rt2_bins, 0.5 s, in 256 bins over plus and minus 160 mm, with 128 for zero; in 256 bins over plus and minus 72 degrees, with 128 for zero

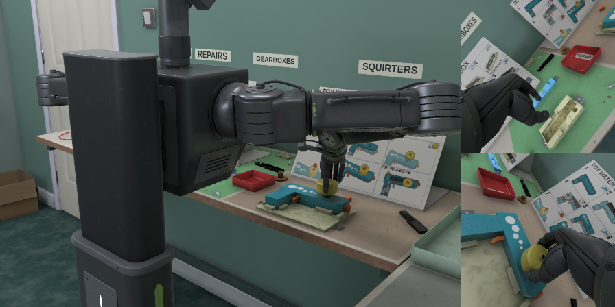R 453 -129 875, -1 0 -100, 85 52 -1, 46, tips 13 10 105, 18 68 105, 3 69 106, -11 63 102, -23 63 92. L 401 335 937, 0 0 -100, -97 26 0, 13, tips 13 -21 104, 13 -58 105, 6 -36 62, -9 -33 55, -18 -33 50. Base. Camera -602 -738 1323, 71 64 -29, 67 -74 -1

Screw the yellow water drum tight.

0 129 129 127 128 129 52 155 128 128 128 128 128 128 128 128 128 128 128 128 128 128 128 128 128 128 128 128 128 213 128 128 128 128 128 128 128 128 128 128 128 128 128 128 128 128 128 128
